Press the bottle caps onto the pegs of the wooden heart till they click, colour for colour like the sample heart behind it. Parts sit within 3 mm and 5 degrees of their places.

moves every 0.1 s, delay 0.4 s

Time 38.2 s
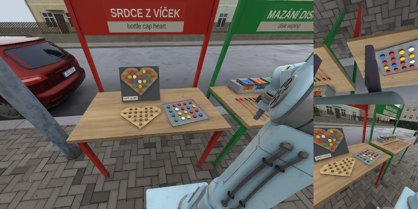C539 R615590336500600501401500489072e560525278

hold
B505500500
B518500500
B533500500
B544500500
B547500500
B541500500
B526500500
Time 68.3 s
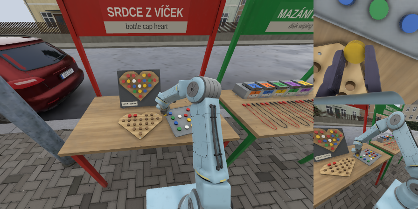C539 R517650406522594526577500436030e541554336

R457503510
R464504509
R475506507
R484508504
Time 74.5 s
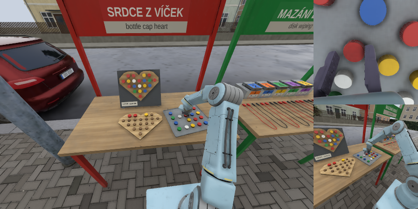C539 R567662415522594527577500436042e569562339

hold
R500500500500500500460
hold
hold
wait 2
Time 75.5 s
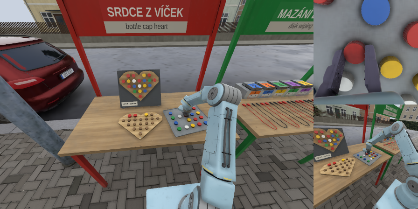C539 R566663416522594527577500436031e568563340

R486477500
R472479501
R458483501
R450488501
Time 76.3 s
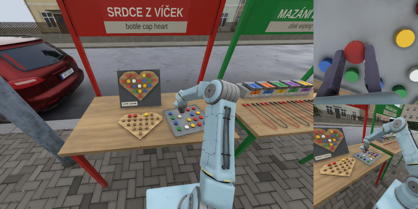C539 R552652416522594527577500436030e562558337

R445500501
R446500501
R445502501
R448502500
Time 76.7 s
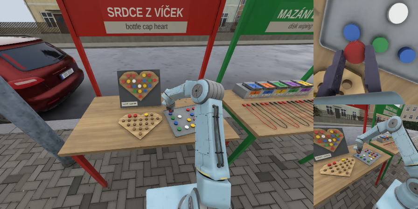C539 R528650416522594526577500436030e550558340

R455503500
R466505501
R477508501
R487508500
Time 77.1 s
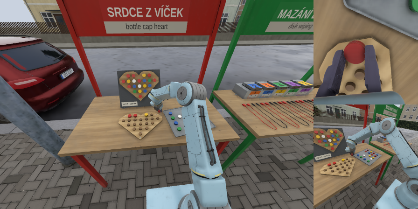C539 R504651416522594526577500436030e535562343

R495503500501499500500
hold
R501500500500500500500
hold
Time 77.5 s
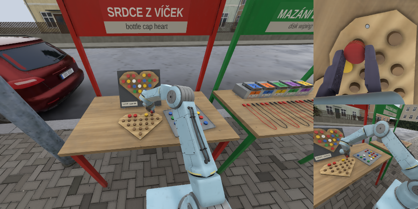C539 R491653416522594526577500436030e525567345

hold
R500508500
R500516500
R500517500
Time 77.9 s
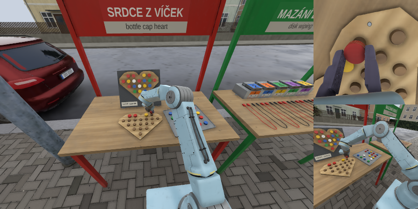C539 R491654416522594527577500437030e524568345

R500513500e502508505
R500512500
R500513500
R500512500
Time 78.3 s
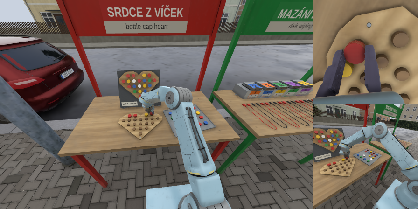C539 R491658416522594526577500437030e524569346

R500515500
R500516500
R500515500
R500509500
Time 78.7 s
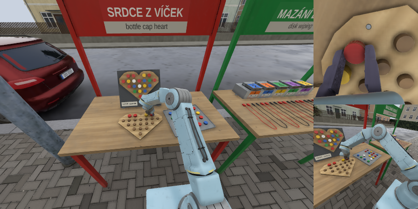C539 R490662416521594527577501436030e524572348

R500503500
R500501500
hold
hold
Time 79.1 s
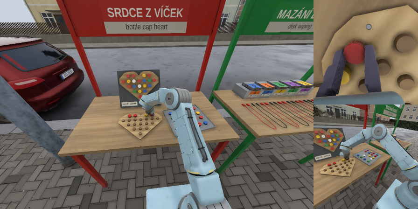C538 R490662417521594528577502436030e524572348

R500501500499500500511
hold
R499501500
hold
R500496500
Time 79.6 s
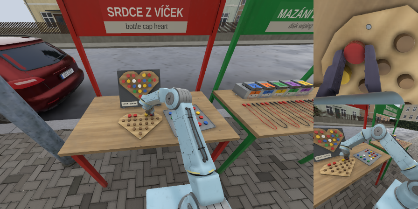C539 R491661416521594527577501436030e524571348

R501488499
R507481500
R516479502
R529482506
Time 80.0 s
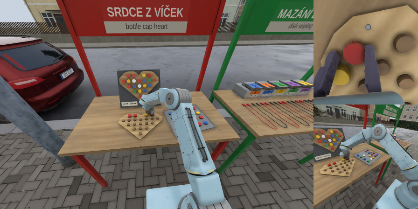C539 R491662416522594527577500436042e524572348

R541487509
R550492511
R552496511
R553498512
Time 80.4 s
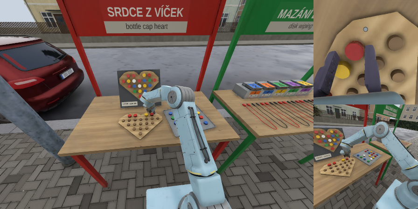C539 R494655416521594527577500436042e527568346

R554498512e533501501
R554499512
R554500512499500500500
R552501511
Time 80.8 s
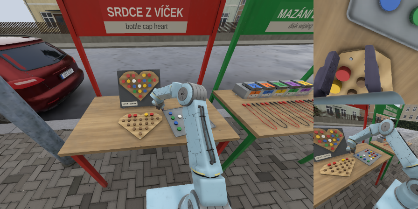C539 R514651421521594527577500437042e539564345

R553501511
R554501512
R553502512
R549504511
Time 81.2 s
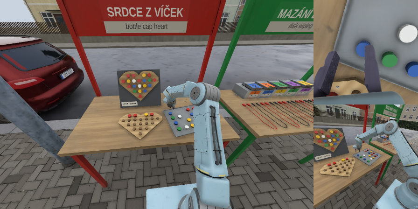C539 R537650426522594526577500437042e552565345

R543506510
R532508507
R521511504
R511510502
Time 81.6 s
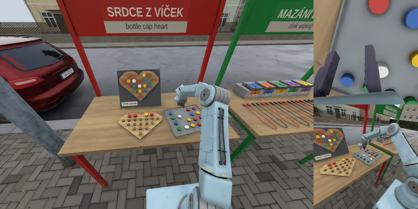C539 R560651431522594526577500437042e564568345

hold
hold
hold
hold
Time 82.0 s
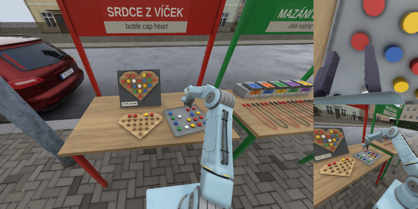C539 R575654435522594526577500436042e571574346

R500508500
R501515499
R501518499
R500514499e504507503
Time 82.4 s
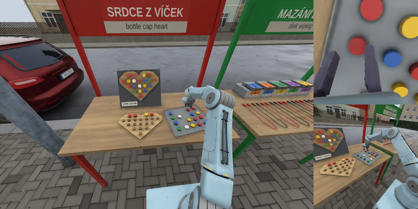C539 R576656435522594526577500436042e572574347

R499509500
R499505501
R498503501
R499501501
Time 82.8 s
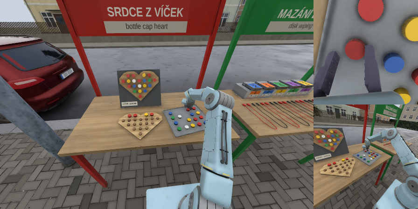C539 R576661434522594526577500436042e572577348

hold
hold
R500500500500500500460
hold
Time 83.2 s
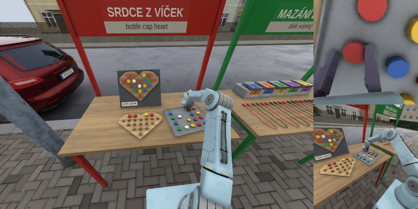C539 R576664435522594526577500436042e573578349

hold
hold
hold
hold
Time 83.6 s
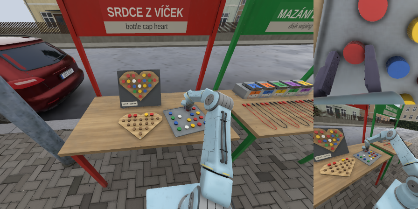C539 R576664435522594526577500436037e573579349

R500499500
R500492500
R498484500
R491479498
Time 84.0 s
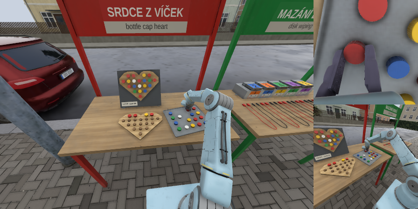C539 R576664435522594526577500436030e573579349

R480478495
R465481491
R454486489
R449492487
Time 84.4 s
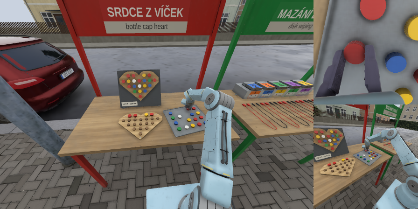C539 R575659435522594526577500436030e572577348

R448496487
R446497487
R446498487e473493499
R447499487e474495499
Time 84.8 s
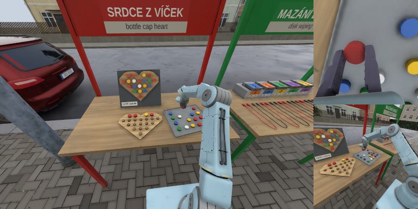C539 R559652431522594526577500437030e565569345

R448499487e472496499
R446498487e471497499
R446499487
R448500487
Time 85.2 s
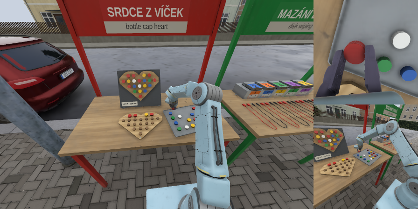C539 R536651425522594526577500437030e553564344

R447500487
R445500487
R447501487
R447500487
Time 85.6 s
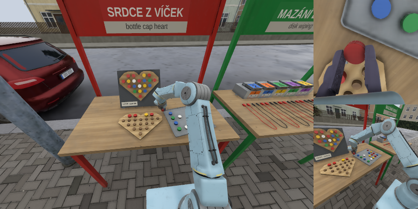C539 R513650419522594526577500437030e540563344

R447500487
R446500487501500500500
R446500488e467514498
R446500487
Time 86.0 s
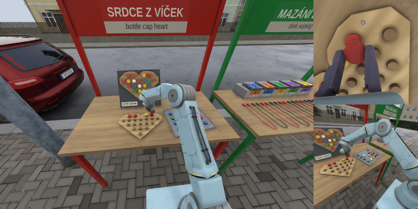C539 R489650413522594526577500437030e526564343

R446501487
R446501487
R448502487
R453503488
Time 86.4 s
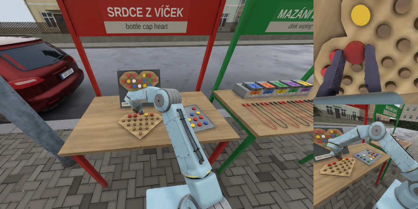C539 R466650407522594526577500436030e511569342

R460504490
R472506494
R482508496
R491505498
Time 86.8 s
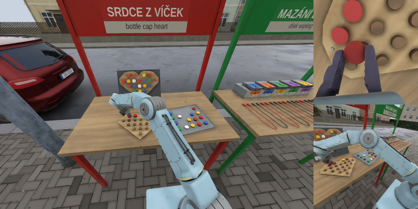C539 R443651401522594526577500436030e495577339

hold
hold
hold
R501509499
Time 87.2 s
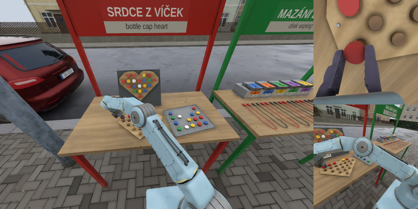C539 R432654398522594526577500436030e485586337

R503516498
R502517498
R501513499
R500513500
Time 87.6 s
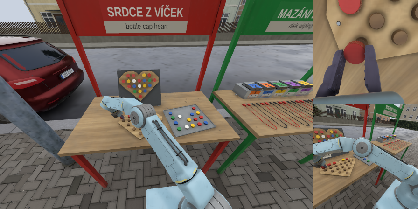C539 R432654398522594526577500436030e484587337

R500513500
R500513500
R500517500
R501518500
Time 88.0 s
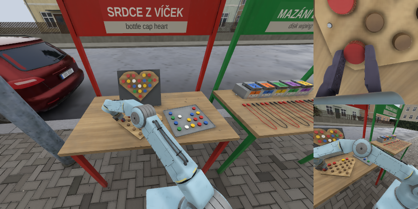C539 R433661398522594526577500436030e484588338

R500516500
R501509500
R501502500
R501501500
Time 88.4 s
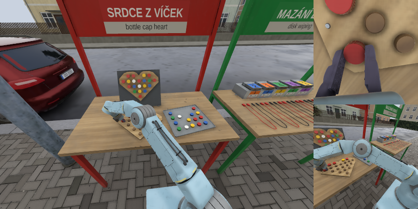C538 R432662398521594528577502436030e483589339

hold
hold
R500501500499500499511
hold
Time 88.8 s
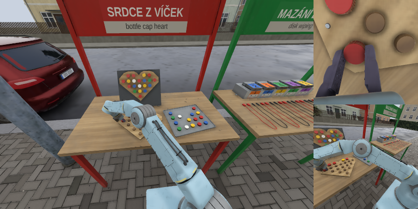C539 R432662398521594527577501436030e484588338

hold
hold
R501495500
R502487499
R508481499e510485501
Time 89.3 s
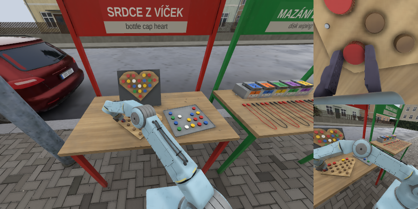C539 R432662398521594526577500436039e484589338

R516480500
R530482501
R544487501
R553492501
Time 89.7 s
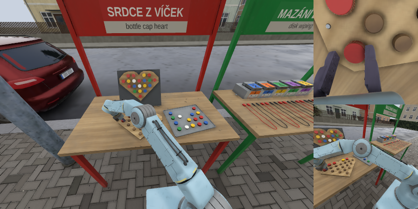C539 R433660397522594526577500436042e484587337

R555496501
R555498501
R556498501e540478500
R556499501
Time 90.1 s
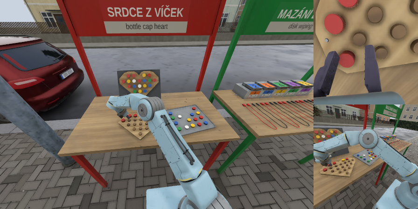C539 R445652398522594526577500436042e495575338

R556499501
R556499501
R556500501
R556500501
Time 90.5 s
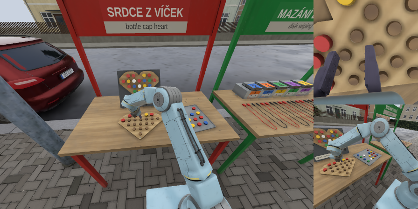C539 R469651398522594527577500436042e513563338

R556500501
R555500501499500500500
R555500501e533493495
R556500502e534493494
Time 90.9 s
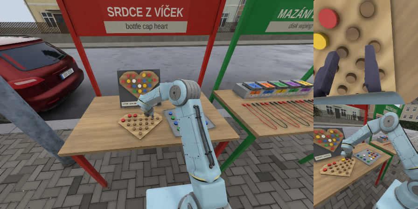C539 R493650399522594527577500437042e528555336

R556500501
R555501501
R555501501
R555501501
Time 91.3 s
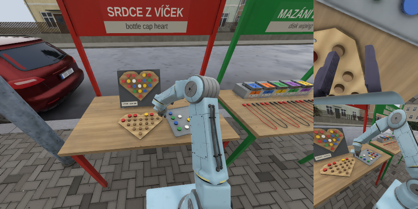C539 R518650400522594526577500437042e542551333

R555501501
R551503501
R545505501
R533508501
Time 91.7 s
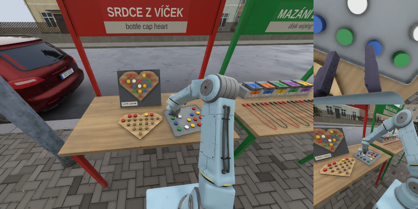C539 R542651401522594526577500437042e555549330

R522511501
R511510500
R504505500
hold
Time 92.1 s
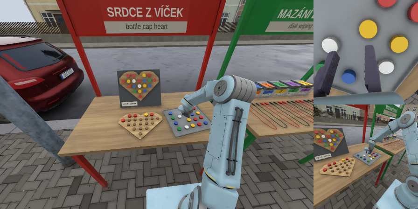C539 R564652401522594526577500437042e566550328

hold
R500508500
R500515500
R499517501
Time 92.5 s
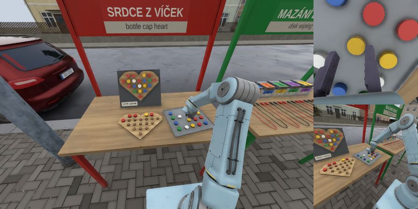C539 R570656401522594526577500437042e570552329

R499514500
R499509500
R498505501e503504503
R499503501e503503502
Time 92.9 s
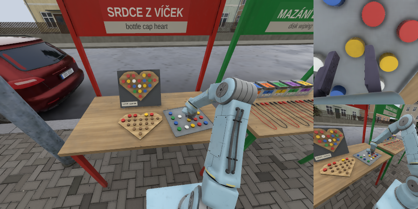C539 R570659401522594526577500437042e569553331

hold
hold
hold
R500500500500500500460
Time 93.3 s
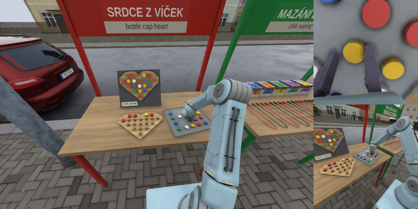C539 R570663402522594526577500437042e569556333

R500500500500500500460
R500500500500500500460
R500500500500500500465
hold
hold
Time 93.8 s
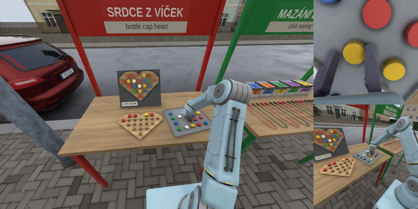C539 R570664402522594526577500437042e569556333

R500498500
R500492500
R498484500
R490479500
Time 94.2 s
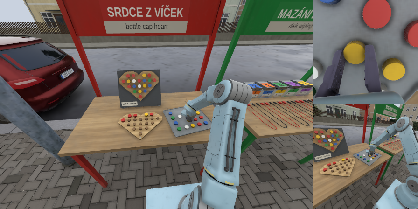C539 R570664402522594526577500437031e569556333

R480478500
R465481500
R453486500
R446492500
